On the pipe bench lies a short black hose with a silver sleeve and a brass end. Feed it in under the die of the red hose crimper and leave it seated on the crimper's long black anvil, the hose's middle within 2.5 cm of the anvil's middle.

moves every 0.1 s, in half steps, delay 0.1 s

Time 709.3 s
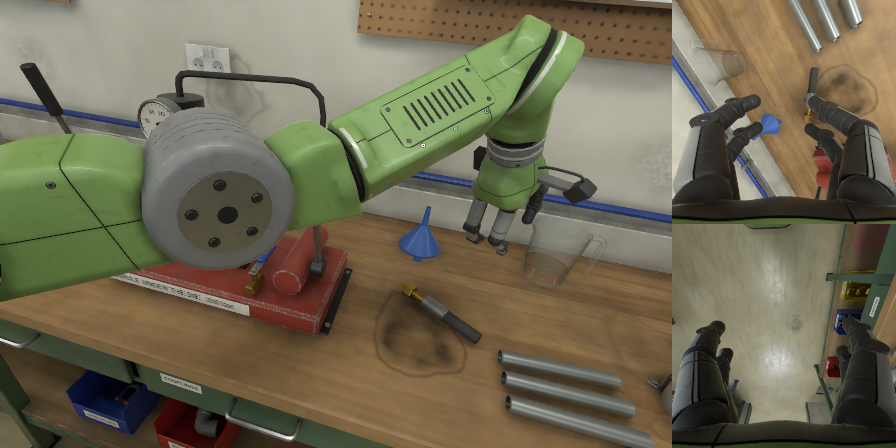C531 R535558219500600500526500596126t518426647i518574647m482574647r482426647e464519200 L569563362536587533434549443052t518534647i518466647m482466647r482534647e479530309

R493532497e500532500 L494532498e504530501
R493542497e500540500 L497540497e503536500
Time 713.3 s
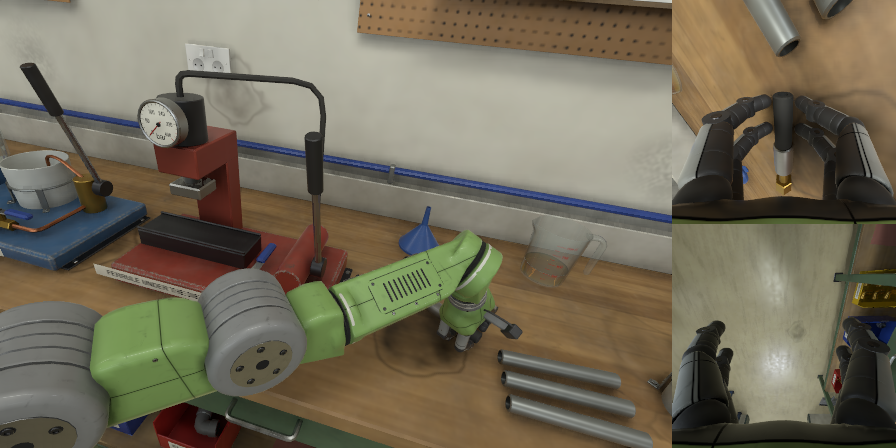C531 R535607219500600500526500596126t518426647i518574647m482574647r482426647e464569200 L575626368537587533433550445026t518520646i518478647m482479647r482521647e483572312

Lr500491497
Li500509497
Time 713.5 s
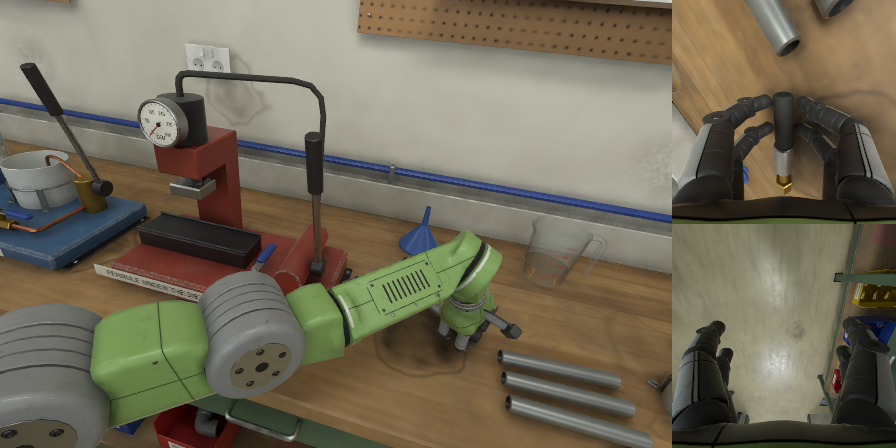C531 R535607219500600500526500596126t518426647i518574647m482574647r482426647e464569200 L575626368537587533433550445026t518520646i518478647m482480647r482521647e482573312

Lt500496499i500507498m500506498r500493498
L496504499t500499500i500502500m500502500r500498500
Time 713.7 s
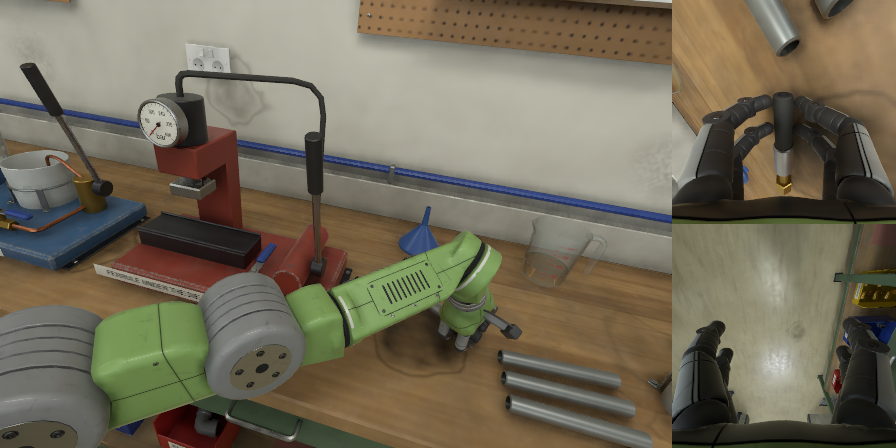C531 R535607219500600500526500596126t518426647i518574647m482574647r482426647e464569200 L575626368537587533433550445024t518519646i518479647m482480647r482520647e482573312

L496506499t500500499i500501500m500501500r500499500
Lt500499500i500501500m500501500r500499500
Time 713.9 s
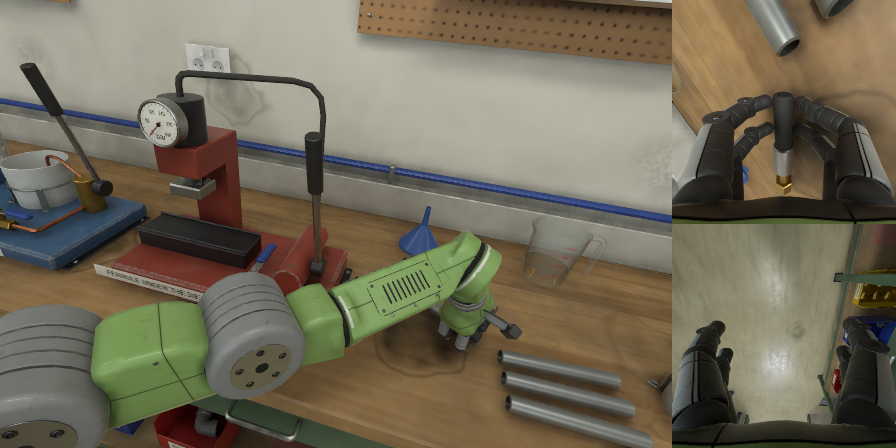C531 R535607219500600500526500596126t518426647i518574647m482574647r482426647e464569200 L575626368537587533433550445025t518519646i518478647m482479647r482521647e483572312

Lt500499500r500499500
hold
hold
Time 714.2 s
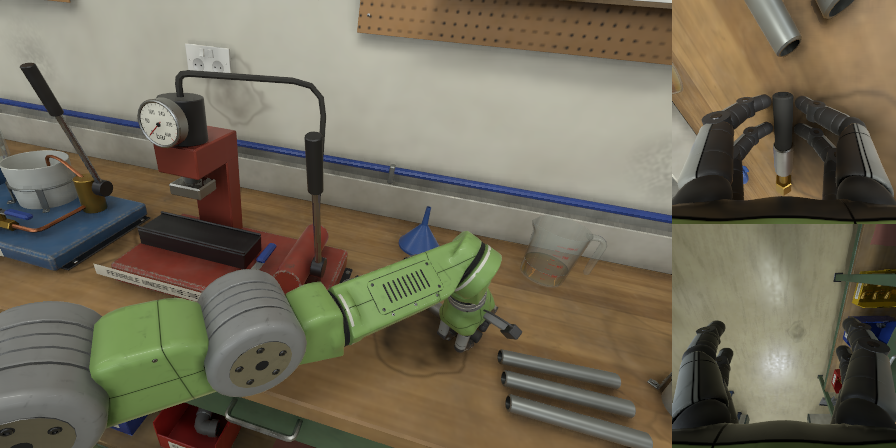C531 R535607219500600500526500596126t518426647i518574647m482574647r482426647e464569200 L575626368537587533433550445026t518519646i518478647m482479647r482521647e483572312

R496498499 Lt500492498i500516495m500515495r500485495
Lt500482493i500530487m500530487r500471487
Lt500474487i500540478m500540478r500461478
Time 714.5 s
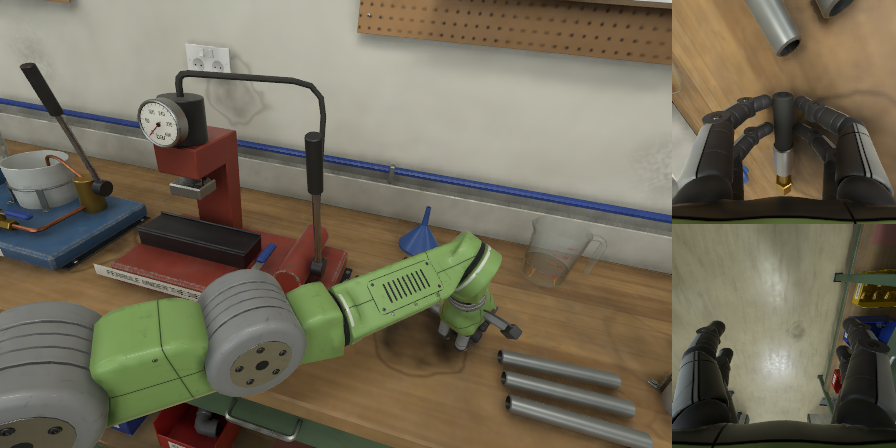C531 R535607219500600500526500596126t518426647i518574647m482574647r482426647e464569200 L575626368537587533433550445024t518518646i518479647m482480647r482520646e483572312

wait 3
L494504498
L493500497
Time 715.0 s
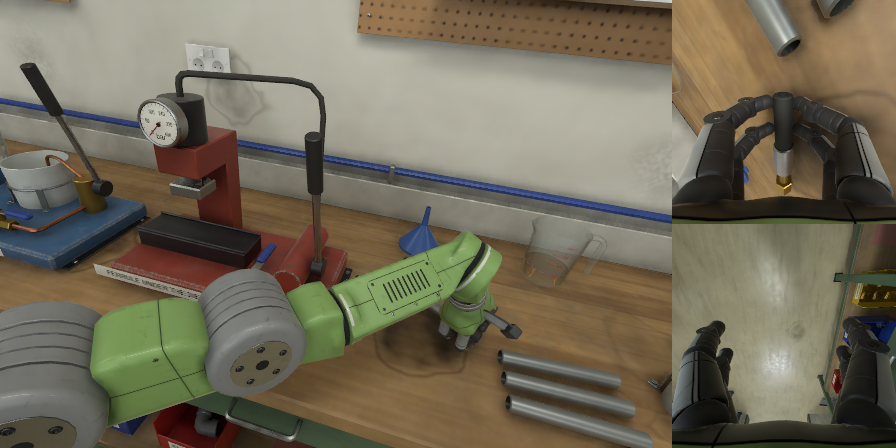C531 R535607219500600500526500596126t518426647i518574647m482574647r482426647e464569200 L575626368538587533434550445021t518517645i518480646m482481646r482519646e483572312

L489490494
L485476490
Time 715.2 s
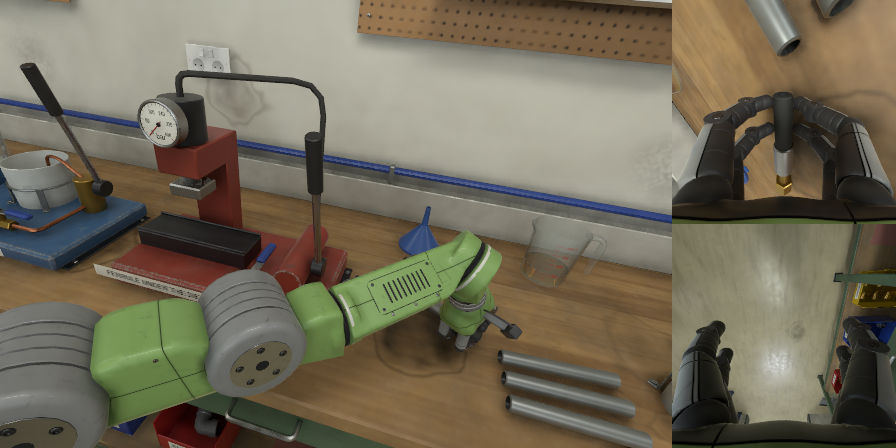C531 R535607219500600500526500596126t518426647i518574647m482574647r482426647e464569200 L575626368537587533433550445021t518517645i518480646m482481646r482519646e483572312

L472456480501496498500
L455440466503490497500
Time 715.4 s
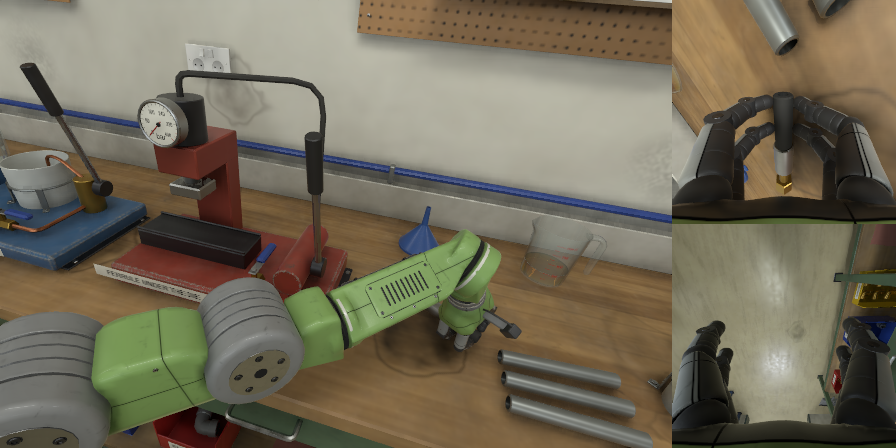C531 R535607219500600500526500597126t518426647i518574647m482574647r482426647e464569200 L574625368537587533433550445021t518517645i518480646m482481646r482519646e482575312

L436436455504484498500
L423438453504478498500
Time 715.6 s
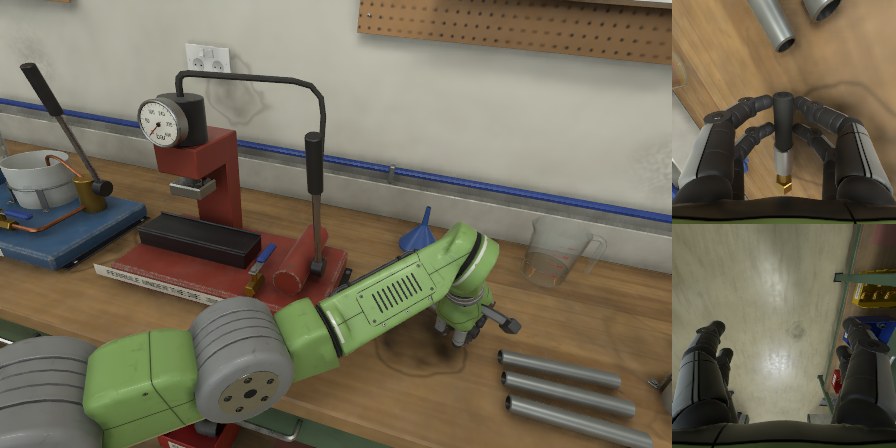C531 R535607219500600500526500597126t518426647i518574647m482574647r482426647e464569200 L570619365537586535436551443021t518517645i518480646m482481646r482519646e479582309

L416446455503474500500
L412454459503474500500
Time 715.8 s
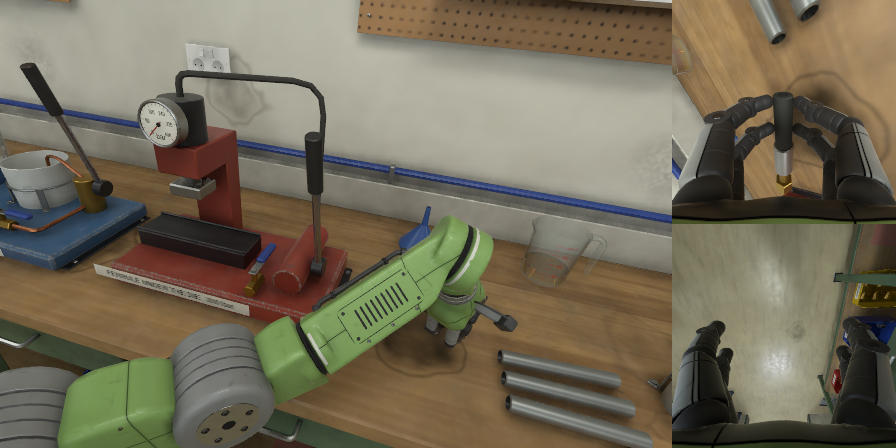C531 R535607219500600500526500596126t518426647i518574647m482574647r482426647e464569200 L562613360536585539441553439021t518517645i518480646m482481646r482519646e474588305

L408458464504474501500
L403462467504474501500
